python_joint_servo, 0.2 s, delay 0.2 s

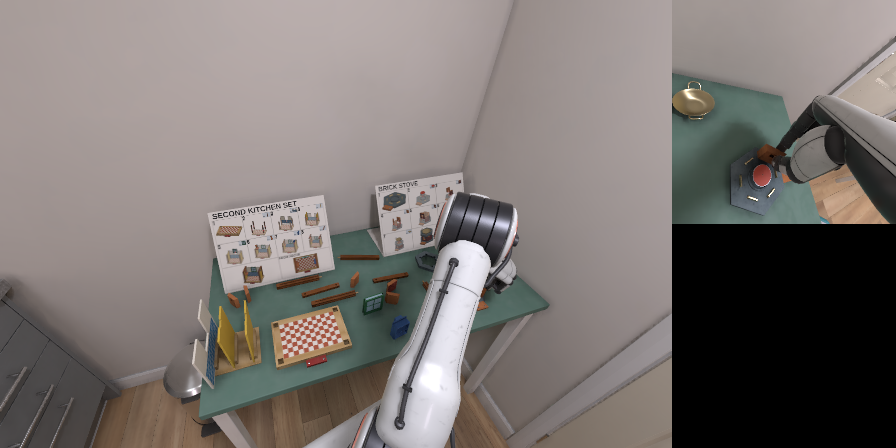R joints 56 41 87 -67 62 95, 321 -627 62, 0 -5 -100, -71 -71 3, 0, tips 21 50 176, 23 77 179, 9 64 89, -15 61 79, -31 59 72. Torso joints 517. Base. Camera 18 114 797, 71 -36 -61, -45 -89 0
arm.servo_j([0.978, 0.723, 1.527, -1.164, 1.079, 1.657])
arm.gripper.move(0.000)
arm.move_thumb(0.021, 0.050, 0.176)
arm.move_index(0.023, 0.077, 0.179)
arm.move_middle(0.009, 0.064, 0.089)
arm.move_ring(-0.015, 0.061, 0.079)
arm.move_little(-0.031, 0.059, 0.072)
torso.move(0.517)
base.move(0.000, 0.000, 0.000)

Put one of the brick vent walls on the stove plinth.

arm.servo_j([0.977, 0.728, 1.530, -1.167, 1.072, 1.668])
arm.move_thumb(0.023, 0.063, 0.172)
arm.move_index(0.026, 0.061, 0.174)
arm.move_ring(-0.015, 0.062, 0.079)
arm.move_little(-0.030, 0.059, 0.073)
